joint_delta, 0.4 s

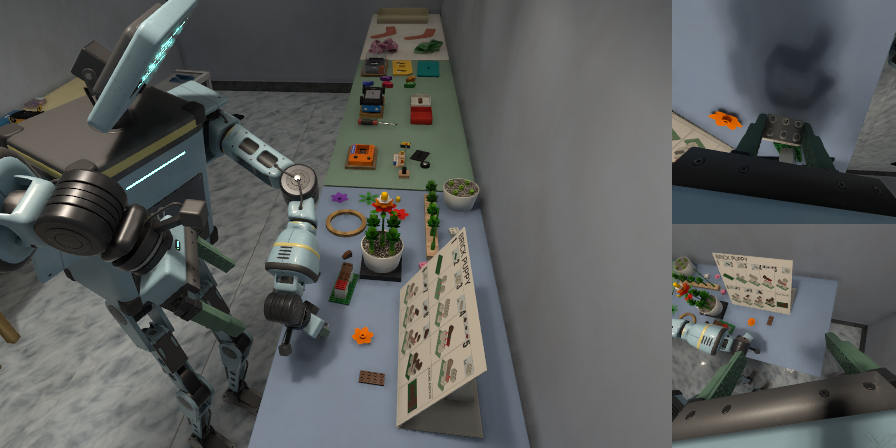R joints -17 142 35 88 -31 55 -25, 529 -245 1322, 40 41 -82, 71 -70 0, 110. L joints 85 0 -115 70 -109 89 -21, 448 74 820, 9 48 -87, -99 17 -1, 47. Torso joints 507. Base. Camera 855 -510 1753, -39 67 -63, 88 47 -3

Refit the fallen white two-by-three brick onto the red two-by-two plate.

L498612560592513387490490 B500500500
